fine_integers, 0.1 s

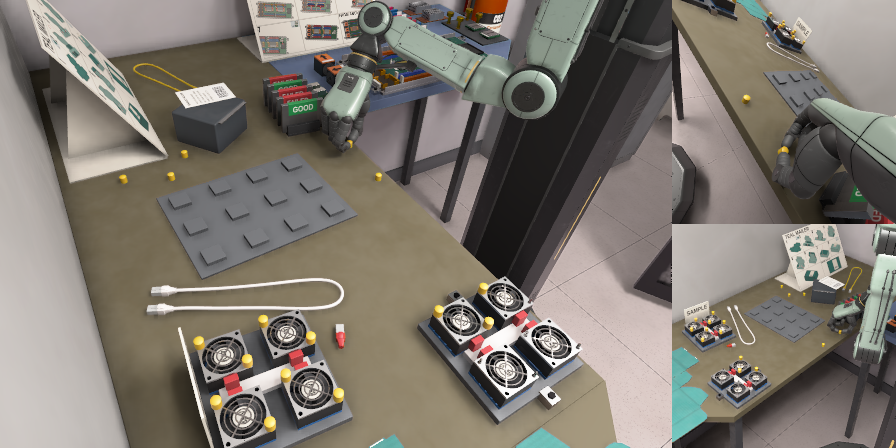R 309 -255 9, 0 0 -100, 94 35 0, 0, tips 22 41 128, 25 68 130, 8 52 80, -14 49 72. Base. Camera 889 398 594, -48 -55 -69, -79 61 5
30929,-25509,936,-17951,-25732,5,39,2246,4086,12822,2482,6831,13046,823,5240,8001,-1353,4919,7168,0,0,0

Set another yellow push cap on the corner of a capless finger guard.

31759,-24337,4127,-17958,-25720,-4,0,2310,4459,12698,2545,6443,12840,823,5240,7701,-1353,5019,6868,5,0,-1
